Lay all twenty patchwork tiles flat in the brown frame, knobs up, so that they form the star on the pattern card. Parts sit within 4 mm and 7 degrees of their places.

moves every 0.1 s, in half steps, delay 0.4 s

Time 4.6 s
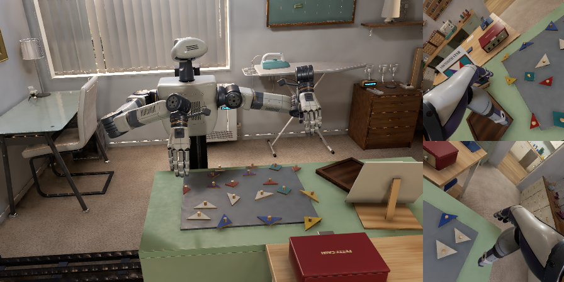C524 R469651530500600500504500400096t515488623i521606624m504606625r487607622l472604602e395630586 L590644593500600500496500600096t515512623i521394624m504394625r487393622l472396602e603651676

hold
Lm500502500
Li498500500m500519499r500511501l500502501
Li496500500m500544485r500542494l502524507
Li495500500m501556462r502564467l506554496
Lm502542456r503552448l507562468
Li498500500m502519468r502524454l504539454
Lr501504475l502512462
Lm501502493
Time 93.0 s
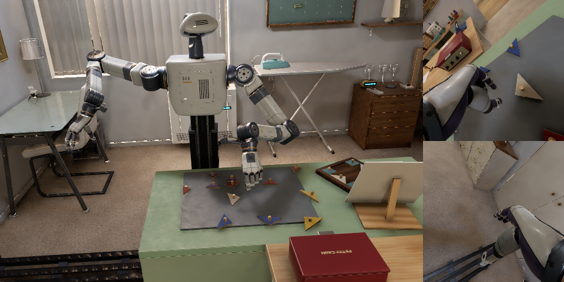C524 R344666616500600500433500426096t515488623i521606624m504606625r487607622l472604602e345592713 L522691555500600500489500599012t515473625i515434626m507457574r490460566l478461559e573672634

hold
hold
hold
L501512499500500497500
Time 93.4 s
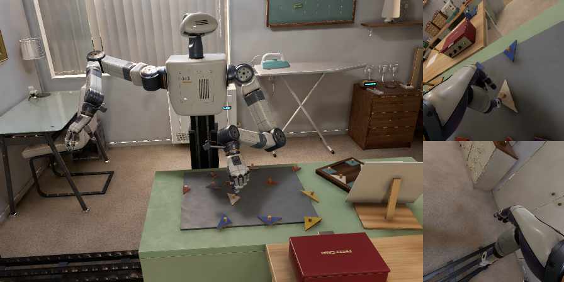C524 R344666616500600500433500426096t515488623i521606624m504606625r487607622l472604602e345592713 L513694556499600500467500595012t515473625i515434626m507457574r490460566l478461559e563677632

L500524497t500498500i499502500
L500528497
L500522500t500492500i500506500
L500514500i501507500
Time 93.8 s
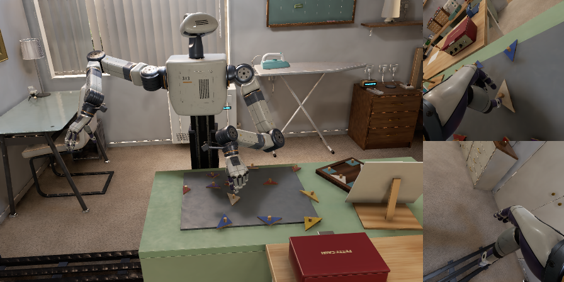C524 R344666616500600500433500426096t515488623i521606624m504606625r487607622l472604602e345592713 L513695556499600500466500594012t515473625i515434626m507457574r490460566l478461559e562677632

L501510501t500493499i501507499
L500506500t500493499i501507499
Lt500497499i500503499
Lt500496499i500504499m500500498r500500499l501500499
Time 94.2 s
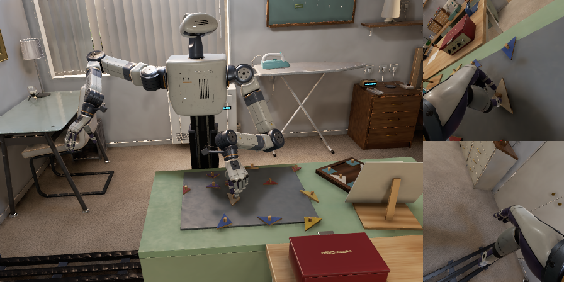C524 R344666616500600500433500426096t515488623i521606624m504606625r487607622l472604602e345592713 L513699555501600500466500594006t515468625i515438626m507457574r490460566l478461559e562678633

L500502500r500500498
Lm500500497l500500498
Lr500499498
L500502500
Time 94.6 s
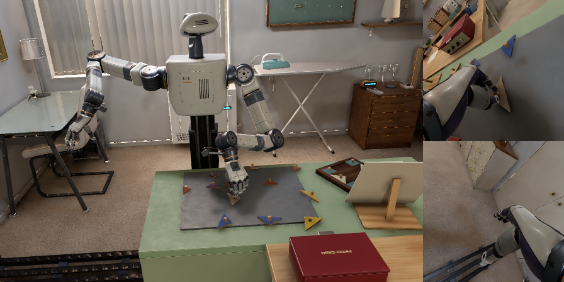C524 R344666616500600500433500426096t515488623i521606624m504606625r487607622l472604602e345592713 L513700555501600500466501594001t515465625i516441626m507457572r490460564l479461558e562678633

L500492500
L500472500
L514452498500502500500
L541446494500504500500
L575454492500508500500
L601468493500514500500e584466522
L615482496501520501500
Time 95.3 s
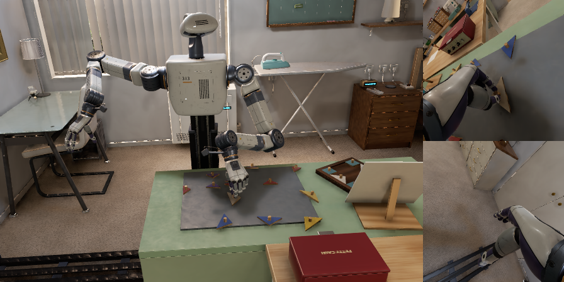C524 R344666616500600500433500426096t515488623i521606624m504606625r487607622l472604602e345592713 L513697555501600500466500594001t515465625i516441626m507457571r490459563l478461557e563677632

L619492498500524500500
L619498503500526500500
L619500509500530500500
L618500515500532500500
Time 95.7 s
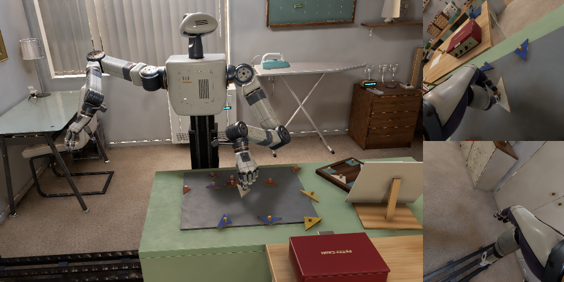C524 R344666616500600500433500426096t515488623i521606624m504606625r487607622l472604602e345592713 L529689554501600500473500596001t515465625i516441626m507457571r490459563l478461557e577671636

L615500520500534500500
L617500525500538500500
L615500529501540501500
L614500536501540501500
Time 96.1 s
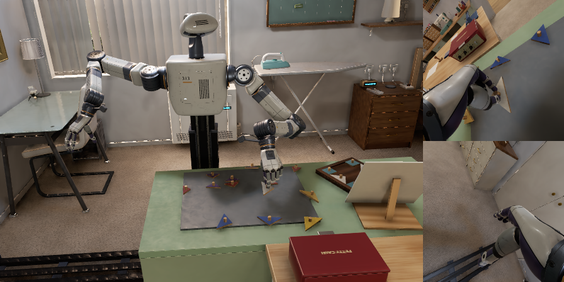C524 R344666616500600500433500426096t515488623i521606624m504606625r487607622l472604602e346592713 L550688555501600500489500599001t515465625i516441626m507457571r490459563l478461557e592663646

L611498541500540500500e542414556
L606498546500540500500e525442553
L603500551500540500500e509478547
L600500557501538501500e497506541
